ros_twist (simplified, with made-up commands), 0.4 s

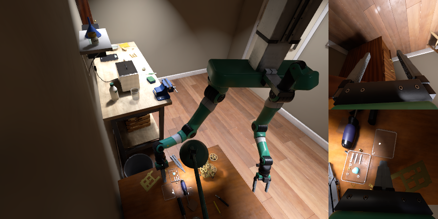R 318 -492 775, 50 17 -85, 33 -94 0, 0. L 330 200 637, 48 0 -88, 0 100 0, 80. Base. Camera 746 -509 1845, -72 1 -70, 0 100 1

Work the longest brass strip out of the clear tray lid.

right_twist: {linear: {x: -0.118, y: -0.044, z: 0.001}, angular: {x: -0.09, y: 0.19, z: 0.00}}
right_gripper: {position: 0.000}
left_twist: {linear: {x: 0.000, y: 0.000, z: 0.000}, angular: {x: 0.00, y: 0.00, z: 0.00}}
left_gripper: {position: 0.080}
cmd_vel: {linear: {x: 0.000, y: 0.000}, angular: {z: 0.000}}
